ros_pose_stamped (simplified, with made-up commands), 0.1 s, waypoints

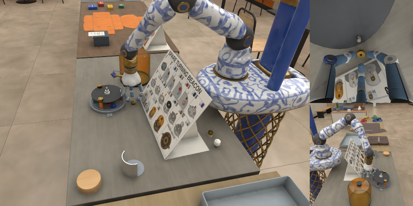R 503 -94 39, -5 0 -100, -87 -49 4, 34, tips 0 -25 146, 22 12 147, -21 12 147. Base. Camera 635 848 722, -20 -77 -60, -97 23 4
pose: {position: {x: 0.5026, y: -0.0937, z: 0.0387}, orientation: {x: 0.864, y: -0.503, z: -0.021, w: 0.011}}
gripper: {position: 0.0339}
thumb: {thumb_x: 0.0000, thumb_y: -0.0253, thumb_z: 0.1465}
index: {index_x: 0.0218, index_y: 0.0124, index_z: 0.1467}
middle: {middle_x: -0.0213, middle_y: 0.0120, middle_z: 0.1468}
base: {forward: 0.0000, left: 0.0000, turn_left: 0.000}

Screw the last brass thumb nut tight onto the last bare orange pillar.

pose: {position: {x: 0.5032, y: -0.0933, z: 0.0316}, orientation: {x: 0.864, y: -0.503, z: -0.021, w: 0.011}}
gripper: {position: 0.0350}
thumb: {thumb_x: 0.0000, thumb_y: -0.0248, thumb_z: 0.1471}
index: {index_x: 0.0222, index_y: 0.0125, index_z: 0.1468}
middle: {middle_x: -0.0220, middle_y: 0.0122, middle_z: 0.1468}
base: {forward: 0.0000, left: 0.0001, turn_left: 0.001}
